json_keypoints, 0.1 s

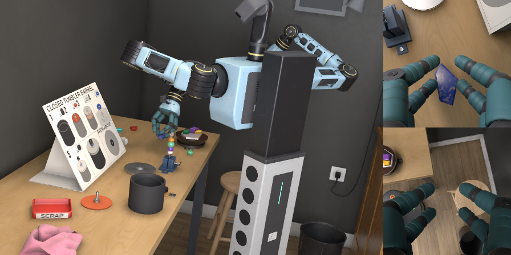R 363 -386 332, 47 25 -85, 47 -88 0, 29, tips 19 -23 131, 19 22 131, -19 23 131, -19 -23 131. L 345 168 93, -18 49 -85, 94 34 0, 17, tips 19 17 131, 19 -16 131, -19 -21 133, -19 20 133. Base. Camera -1195 1361 719, 72 -63 -29, -63 -77 12
{"right": {"points": [307.1, -416.1, 433.5, 351.9, -364.8, 331.8, 374.9, -407.9, 331.9], "thumb": [18.6, -22.6, 131.0], "index": [18.6, 22.5, 130.9], "middle": [-18.6, 23.1, 131.0], "ring": [-18.6, -23.1, 131.1]}, "left": {"points": [366.3, 108.4, 195.6, 362.3, 173.8, 93.4, 327.6, 161.4, 93.4], "thumb": [18.6, 16.6, 131.1], "index": [18.6, -16.4, 131.1], "middle": [-18.6, -20.5, 132.5], "ring": [-18.6, 20.3, 132.6]}, "base": [0.0, 0.0, 0.000]}

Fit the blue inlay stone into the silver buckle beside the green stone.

{"right": {"points": [306.9, -416.3, 433.3, 351.7, -364.8, 331.6, 374.8, -408.2, 331.7], "index": [18.6, 23.3, 131.2], "middle": [-18.6, 23.2, 131.0], "ring": [-18.6, -23.1, 131.0]}, "left": {"points": [346.1, 71.8, 214.9, 375.2, 131.1, 113.0, 338.6, 137.6, 113.1], "thumb": [18.6, 16.8, 131.2], "index": [18.6, -16.7, 131.2], "middle": [-18.6, -8.0, 128.5], "ring": [-18.6, 8.9, 128.6]}, "base": [0.1, 0.0, 0.000]}
